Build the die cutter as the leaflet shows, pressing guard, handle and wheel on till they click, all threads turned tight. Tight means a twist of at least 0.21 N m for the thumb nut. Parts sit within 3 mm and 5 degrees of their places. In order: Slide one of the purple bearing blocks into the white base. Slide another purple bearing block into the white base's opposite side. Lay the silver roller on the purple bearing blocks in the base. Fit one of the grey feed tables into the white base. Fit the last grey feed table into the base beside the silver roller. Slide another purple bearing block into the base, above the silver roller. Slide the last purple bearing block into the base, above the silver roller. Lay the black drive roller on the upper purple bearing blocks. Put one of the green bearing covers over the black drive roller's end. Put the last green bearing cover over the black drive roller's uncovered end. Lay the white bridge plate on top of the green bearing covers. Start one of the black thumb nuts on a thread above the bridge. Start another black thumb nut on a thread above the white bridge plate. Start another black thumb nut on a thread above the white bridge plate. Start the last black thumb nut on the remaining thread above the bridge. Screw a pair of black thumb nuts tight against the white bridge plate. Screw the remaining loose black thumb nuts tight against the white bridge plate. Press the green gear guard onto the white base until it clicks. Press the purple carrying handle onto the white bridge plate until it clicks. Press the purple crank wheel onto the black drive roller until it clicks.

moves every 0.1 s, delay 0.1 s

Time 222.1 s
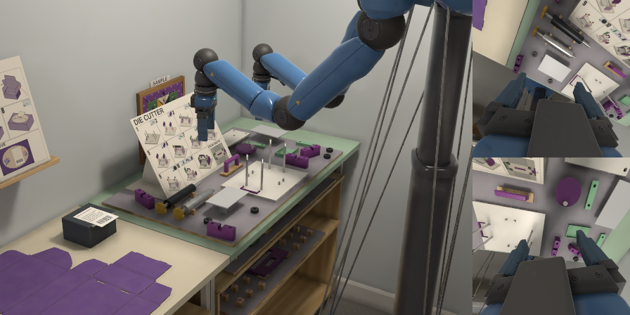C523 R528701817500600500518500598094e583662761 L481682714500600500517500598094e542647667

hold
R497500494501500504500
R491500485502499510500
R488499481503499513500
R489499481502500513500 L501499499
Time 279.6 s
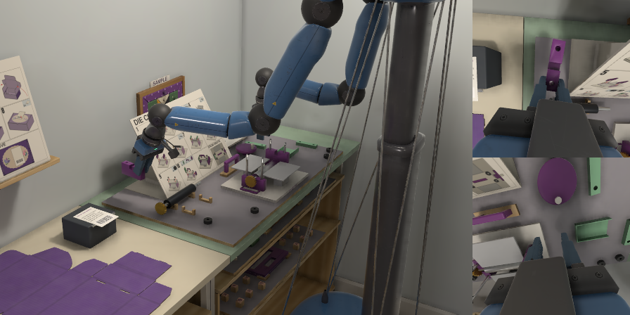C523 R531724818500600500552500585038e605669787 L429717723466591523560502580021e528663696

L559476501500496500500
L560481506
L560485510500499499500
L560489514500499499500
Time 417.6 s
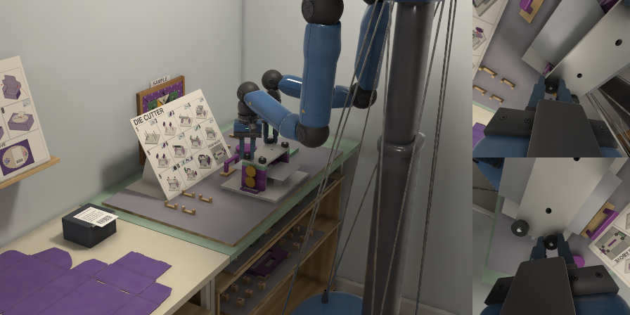C523 R536719793500600500400500495025e615669783 L514719756500600500599500488025e561670692

R500500499500549500500 L499500499500557500500
R500500499500549500500 L498500499500557500500
R499500499500549500500 L498500499500558500500
R499500499500549500500 L498500499500558500500
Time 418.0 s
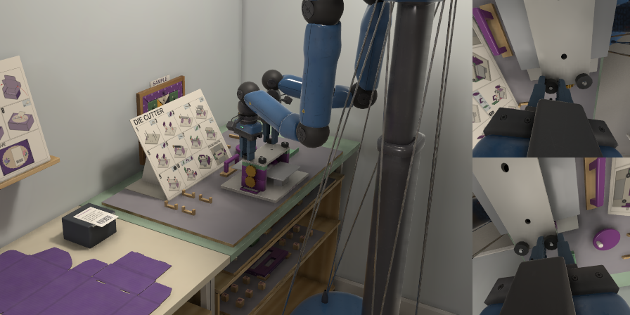C523 R536719793500600500424500565025e615669783 L515719756500600500554500416025e561670692

R499500499501549500500 L498500499500557500500
R499500499501549500500 L498500500500557500500
R499500499500547500500 L498500500500555501500
R499500499500535500500 L498500500500541501500
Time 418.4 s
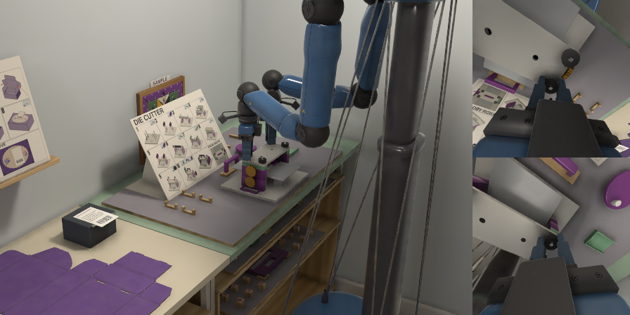C523 R536719792500600500489500599025e615669783 L515719756500600500469500405025e561670692

R499500499501521500510 L498500500500525500510
R499500500500511500509 L498500500500512500509
R499500500500504500500 L498500501500504501500
hold
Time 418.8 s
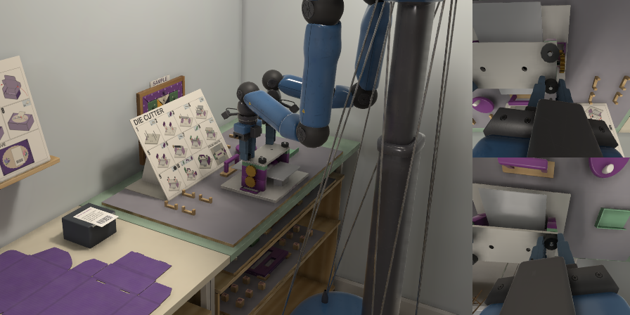C523 R536719792500600500527500596025e615670783 L515719756501600500432500427025e561670692

hold
hold
R500500500 L500500500500500500500
hold
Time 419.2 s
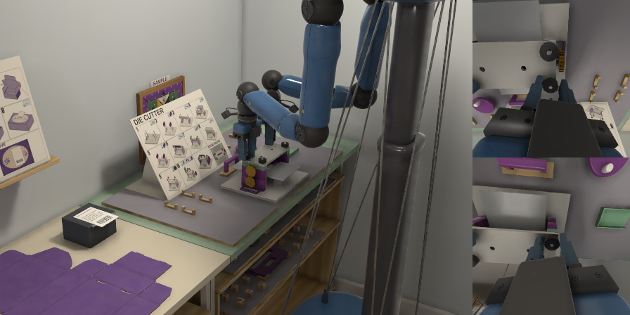C523 R536719792500600500527500596034e615670783 L514719756500600500431500427034e561670692

hold
hold
hold
hold
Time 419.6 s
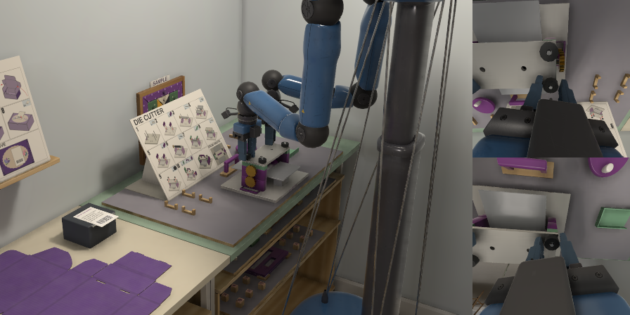C523 R536719792500600500527500596034e615670783 L514719756500600500431500428034e561670692

hold
R501500500500476500500 L501500500500475500500
R501500500500453500500 L501499500500451500500
R500499500500445500500 L500499500500444500500
R500499500500444500500 L500500500500443500500
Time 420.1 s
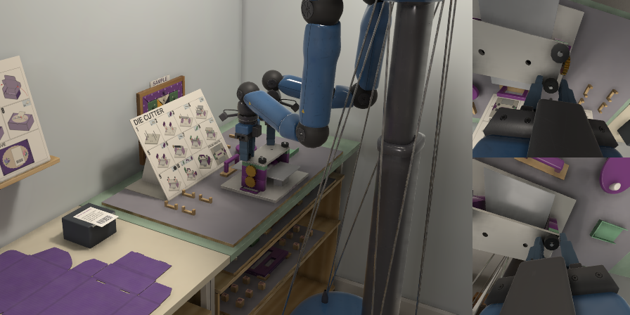C523 R536719792500600500492500600034e615670783 L514719756500600500462500408034e561670692

R500500500500444500500 L500500500500442500500
R500500500500444500500 L500500500500442500500
R500500500500444500500 L500500500500443500500
R500500499500444500500 L500500500500443500500
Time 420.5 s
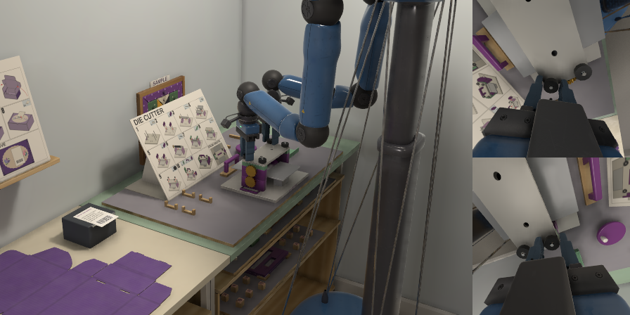C523 R536719792500600500420500559034e615670783 L514719756500600500547500412034e561670692

R500500499500444500500 L500500500500443500500
R500499500500444500500 L500500500500442500500
R500499500500444500500 L500499500500442500500
R500500500500444500500 L500499500500443500500
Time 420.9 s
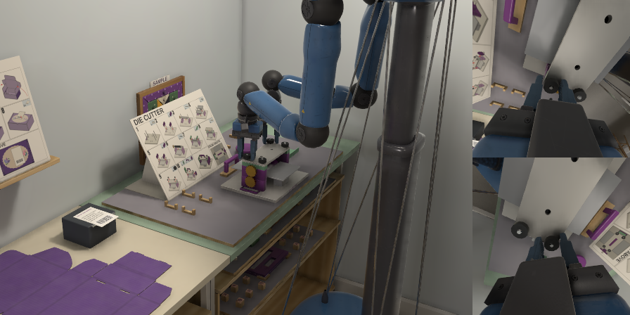C523 R536719792500600500402500478034e615670783 L514719756500600500598500479034e561670692

R500500500500444500500 L500500500500443500500
R500500500500447500500 L500500500500443500500
R500500500500461500500 L500500500500443500500
R500500500500476500466 L500500500500445500500
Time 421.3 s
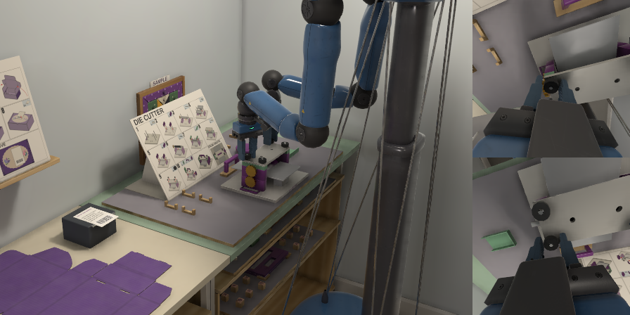C523 R536719792500600500451500413034e615670783 L514719756500600500579500562034e561670692

R500499500500488500500 L500500500500459500500
R500499500500496500500 L501499500500475500466
L501499500500487500500
L500500499
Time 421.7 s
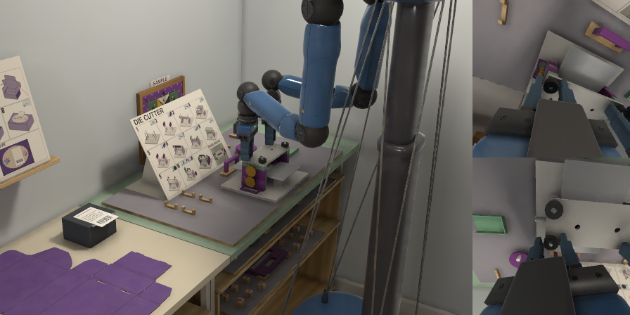C523 R536719792500600500473500404034e615670783 L514719756500600500527500596034e561670692

hold
L500500500
hold
hold
hold
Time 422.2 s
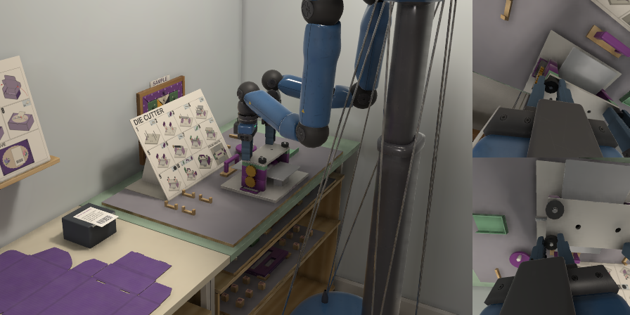C523 R536719792500600500473501404025e615669783 L514719756500600499523501597026e561670692

hold
R500500499500517500500 L500500500501524500500
R500500499500535501500 L500500500501549500500
R500500499500541501500 L500500500500557500500
R500500499500541500500 L500500500500557500500
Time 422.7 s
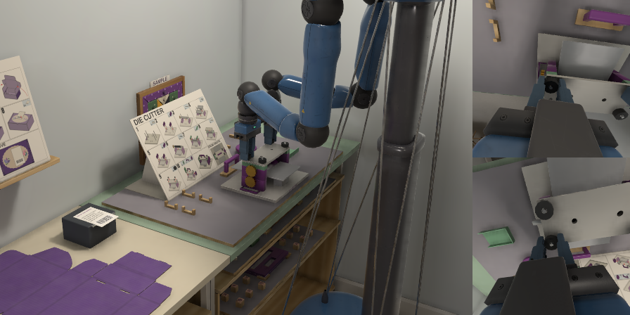C523 R536719792500600500443500418025e615669783 L514719756500600500565501576026e561670692

R500500499500542500500 L500500500500557499500
R500500499500542501500 L500500500500557499500
R500500499500541501500 L500500500500558499500
R500500499500542500500 L500500500500558499500
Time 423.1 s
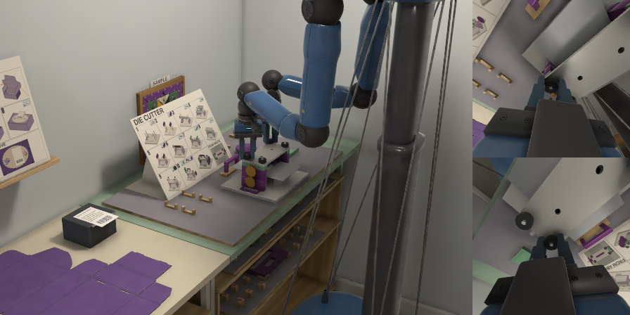C523 R536719792500600500406500467025e615670783 L514719756499600500600501499026e561670692

R500500499500542501500 L500500500500557500500
R500500499500541501500 L500500500500557500500
R500500499500542500500 L500500500500558500500
R500500499500542501500 L500500500499558500500
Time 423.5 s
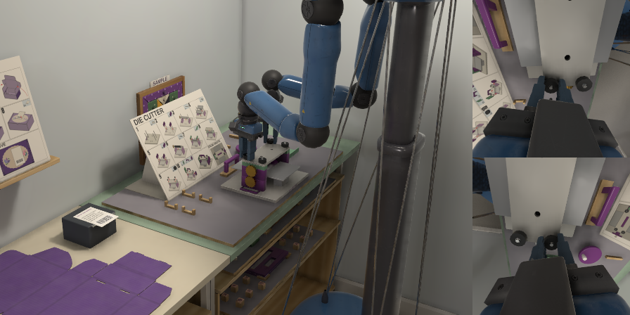C523 R536719792500600500404500529025e615669783 L514719756500600500563501422026e561670691

R500500499500541501500 L500500500499557500500
R500500499500542500500 L500500500499557500500
R500500499500542500500 L500500500499558500500
R500500499500540500500 L500500500499555500500
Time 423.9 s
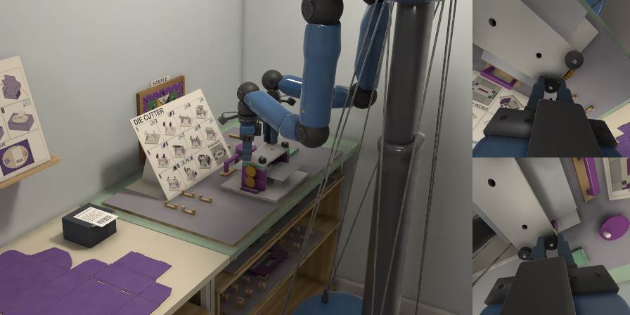C523 R536719792500600500440500580025e615670783 L514719756500600500480500402026e561670691

R500500499500530500500 L500500500499541500500
R500500499500519500510 L500500500499525500510
R500500499501509500509 L500500500500512500508
R500500499501503500500 L500500500500505500500
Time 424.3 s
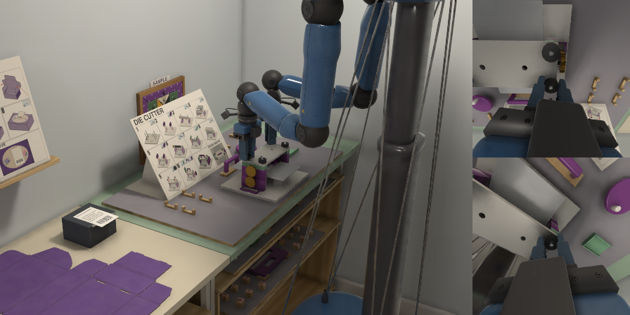C523 R536719792500600500474500597025e615669783 L514719756500600500433500426026e561670692

R500500499500501500500
hold
hold
hold
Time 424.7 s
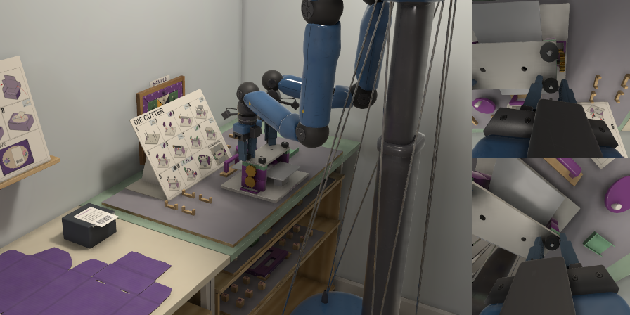C523 R536719792500600500475500597034e615670783 L514719756500600500431500428034e561670692

hold
hold
R500500500500478500500 L500500500500475500500
R500500500500455500500 L500500500500451500500
R500500500500447500500 L500500500500444500500
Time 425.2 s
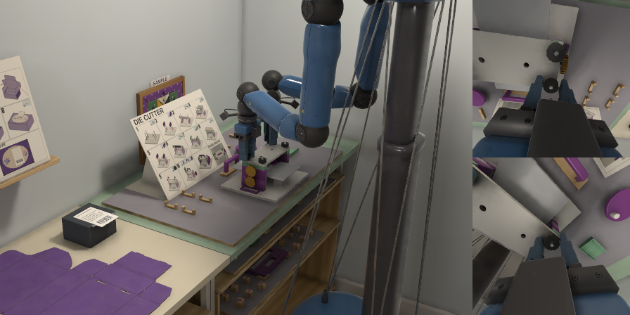C523 R536719792500600500453500588034e615670783 L514720756500600500452500412034e561670692

R500500500500446500500 L500500500500443500500
R500500500500446500500 L500500500500442500500
R500500500500446500500 L500499500500443500500
R500500500500446500500 L500499500500443500500
